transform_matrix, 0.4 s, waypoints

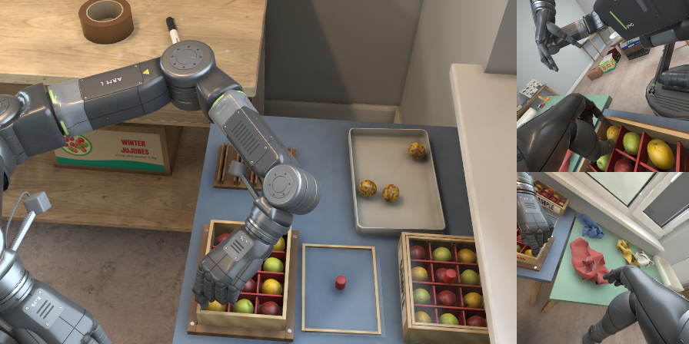R 429 -76 187, 0 0 -100, 100 -9 0, 96, tips 15 -12 123, 21 106 124, 4 106 125, -13 107 122, -28 104 102. L 529 138 58, -10 -19 -98, 46 86 -21, 21, tips 14 -21 125, 15 -71 125, 7 -44 66, -10 -41 58, -22 -40 53. Camera 801 -382 1034, -24 61 -76, 93 36 0
right matrix: 0.089 0.996 -0.003 0.429 0.996 -0.089 0.001 -0.076 0.001 -0.003 -1.000 0.187; gripper: 0.096; thumb: 0.015 -0.012 0.123; index: 0.021 0.106 0.124; middle: 0.004 0.106 0.125; ring: -0.013 0.107 0.122; little: -0.028 0.104 0.102
left matrix: -0.883 0.460 -0.096 0.529 0.470 0.862 -0.189 0.138 -0.004 -0.212 -0.977 0.058; gripper: 0.021; thumb: 0.014 -0.021 0.125; index: 0.015 -0.071 0.125; middle: 0.007 -0.044 0.066; ring: -0.010 -0.041 0.058; little: -0.022 -0.040 0.053

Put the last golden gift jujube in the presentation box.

right matrix: 0.089 0.996 -0.004 0.429 0.996 -0.089 0.001 -0.076 0.001 -0.004 -1.000 0.187
left matrix: -0.883 0.460 -0.096 0.529 0.470 0.862 -0.189 0.138 -0.004 -0.212 -0.977 0.062; gripper: 0.022; thumb: 0.015 -0.020 0.125; middle: 0.006 -0.044 0.073; ring: -0.010 -0.040 0.064; little: -0.022 -0.039 0.058
